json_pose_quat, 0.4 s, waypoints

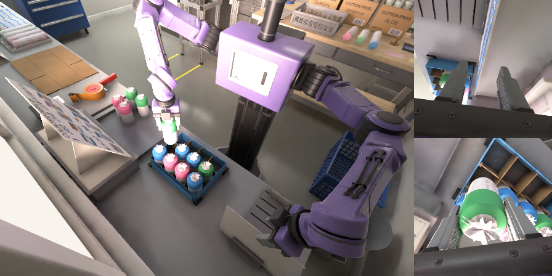R 461 -155 212, 0 0 -100, -67 75 0, 60. L 610 329 271, -2 -33 -95, 100 -6 0, 45. Base. Camera 829 268 808, -53 -35 -77, -59 81 5
{"right": {"position": [0.461, -0.155, 0.212], "rotation": [0.002, 0.357, -0.934, 0.001], "gripper": 0.060}, "left": {"position": [0.610, 0.329, 0.271], "rotation": [0.113, 0.718, 0.676, -0.121], "gripper": 0.045}, "base": [0.000, 0.000, 0.000]}

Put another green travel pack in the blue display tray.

{"right": {"position": [0.462, -0.156, 0.149], "rotation": [0.001, 0.357, -0.934, 0.000], "gripper": 0.056}, "left": {"position": [0.610, 0.328, 0.271]}}
